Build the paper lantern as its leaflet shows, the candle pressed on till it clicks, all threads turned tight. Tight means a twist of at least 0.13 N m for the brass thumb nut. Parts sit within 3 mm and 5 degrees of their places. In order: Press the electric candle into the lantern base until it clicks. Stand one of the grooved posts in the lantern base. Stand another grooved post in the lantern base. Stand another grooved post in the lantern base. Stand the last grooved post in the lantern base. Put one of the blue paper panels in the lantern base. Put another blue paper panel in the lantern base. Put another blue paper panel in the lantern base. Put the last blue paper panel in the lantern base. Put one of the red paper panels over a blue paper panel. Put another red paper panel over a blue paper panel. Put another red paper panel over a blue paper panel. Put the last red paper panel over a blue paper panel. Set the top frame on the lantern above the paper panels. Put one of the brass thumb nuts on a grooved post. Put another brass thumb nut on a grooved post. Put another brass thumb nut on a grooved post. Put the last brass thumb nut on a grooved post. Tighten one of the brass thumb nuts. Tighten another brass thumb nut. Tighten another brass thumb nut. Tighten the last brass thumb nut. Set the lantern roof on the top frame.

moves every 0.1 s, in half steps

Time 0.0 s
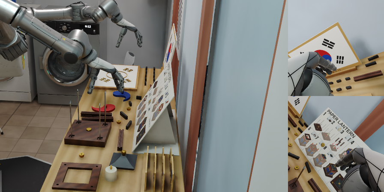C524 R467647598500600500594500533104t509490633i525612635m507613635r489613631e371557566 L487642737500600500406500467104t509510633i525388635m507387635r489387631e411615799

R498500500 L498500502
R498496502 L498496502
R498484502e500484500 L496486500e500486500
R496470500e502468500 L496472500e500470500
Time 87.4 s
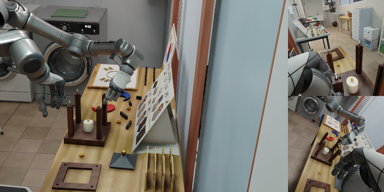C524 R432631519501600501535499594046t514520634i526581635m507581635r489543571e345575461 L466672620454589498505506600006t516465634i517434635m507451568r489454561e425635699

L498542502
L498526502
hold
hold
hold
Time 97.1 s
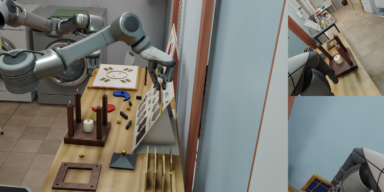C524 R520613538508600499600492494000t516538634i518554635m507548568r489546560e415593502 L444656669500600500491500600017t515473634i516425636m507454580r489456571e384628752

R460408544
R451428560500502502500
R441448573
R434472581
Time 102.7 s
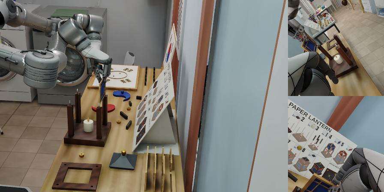C524 R465640605507600499598493480000t517539634i518554635m507548568r489546560e425600523 L444656669500600500491500600017t515473634i516425636m507454580r489456571e384628752

R496516496502496498500t504513496
R496516496502496498500t504513496
R498514498t504513496
R498510498t504513496
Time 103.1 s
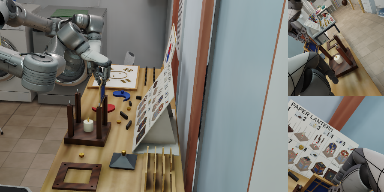C524 R465643605509600500598492482000t517539634i518554635m507548568r489546560e424603521 L444656669500600500491500600017t515473634i516425636m507454580r489456571e384628752

Rt504513496
Rt504513496
Rt504513496
R498502500t504513496
R498516500t504513496
R498534498t504513496
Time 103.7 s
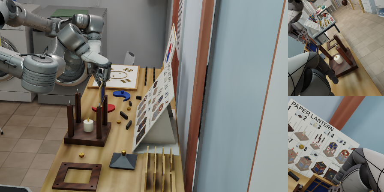C524 R465645605509600500598492482000t517539634i518554635m507548568r489546560e424604521 L444656669500600500491500600017t515473634i516425636m507454580r489456571e384628752

R498554498t504513496e494526498
R496568498t504513496e492532500
R496574500t504513496e490540500
R496574498t504513496e488542501
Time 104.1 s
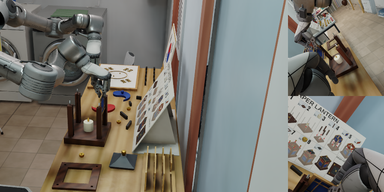C524 R465658605508600500598492482000t517539634i518554635m507548568r489546560e423611521 L444656669500600500491500600017t515473634i516425636m507454580r489456571e384628752

R496574498t504513496e486544501
R498572498t504513496e486540501
R498558500t504513496e490530502
R498542500t504513496e494518502
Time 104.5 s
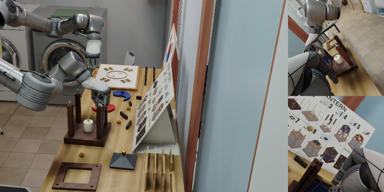C524 R465673605508600500598492482000t517539634i518554635m507548568r489546560e420619522 L444656669500600500491500600017t515473634i516425636m507454580r489456571e384628752

R498528498t504513496e494514500
R496520498t504513496
R498510498t504513496
Rt504513496
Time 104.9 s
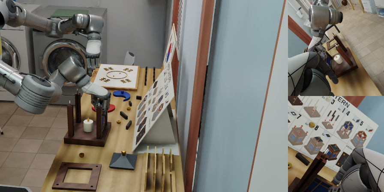C524 R465678605509600500598491482000t517539634i518554635m507548568r489546560e419621522 L444656669500600500491500600017t515473634i516425636m507454580r489456571e384628752

Rt504513496
Rt504513496
Rt503510497i500497499
Rt501503499i500499500
Rt500499500i500501500
R498502498
